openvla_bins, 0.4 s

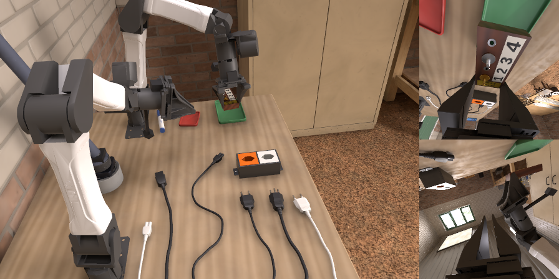R -52 -82 910, 95 -9 30, -29 -63 73, 14. L 67 -115 1049, 15 94 32, 98 -19 10, 49. Camera 617, -8 -80 -59

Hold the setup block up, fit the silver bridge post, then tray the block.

128 128 128 128 128 128 47 132 119 174 126 147 142 134
